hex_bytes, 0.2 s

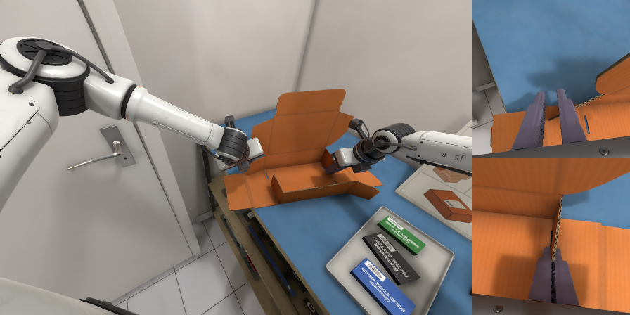R 353 465 448, -6 89 45, 99 0 15, 2. L 34 431 458, 17 78 60, 92 -34 18, 18. Base. Camera 1333, 0 66 75, 100 0 0

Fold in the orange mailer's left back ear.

800800800800800800FFF65A8617A58827A7854DB9800800800
